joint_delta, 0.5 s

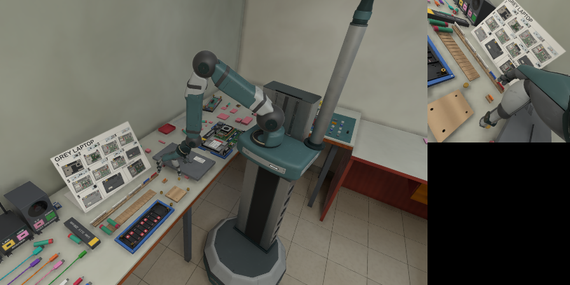R joints 56 49 131 -37 6, 325 -354 893, 7 1 -100, 49 -87 2, 94, tips 15 -7 124, 24 102 125, 6 102 125. Torso joints 771. Base. Camera 880 379 1737, -63 -51 -58, -66 75 5

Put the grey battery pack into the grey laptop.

R399524395563390459t500520500i500478500m500477500 B500500500
